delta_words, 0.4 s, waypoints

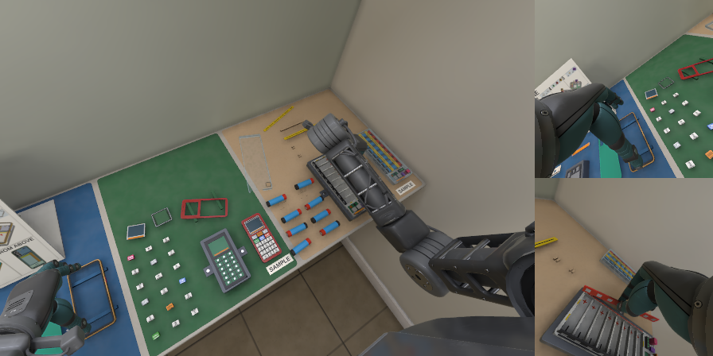R 286 607 415, 17 98 -7, 86 -11 50, 0, tips 15 40 124, 16 52 126, 6 44 63, -10 43 56. L -319 519 24, -1 100 0, 51 0 -86, 96, tips 15 12 123, 21 -106 124, 4 -106 125, -13 -107 122. Base. Camera 1499, 6 87 49, 100 -7 0

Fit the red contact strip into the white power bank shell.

R right 5 down 10 near 9 tipnear 1 cw 6 tipright 1t501509497i501492497m500500500r500500500 L right 0 tipaway 0 B500499500
